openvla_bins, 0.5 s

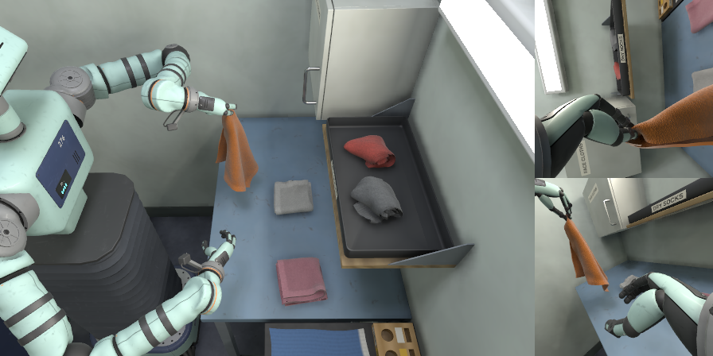R -146 168 988, -43 -28 86, 86 -41 30, 40, tips 13 13 104, 18 65 105, 3 66 105. L -107 -190 1005, 38 -9 92, -92 -17 36, 0, tips 16 -31 105, 18 -44 106, 3 -41 104. Base. Camera 1072, -2 -63 -77

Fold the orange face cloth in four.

125 121 132 135 138 145 127 128 128 128 128 128 128 128 128 128 129 132 124 104 101 111 0 128 128 128 128 128 128 128 128 128 128 128 128
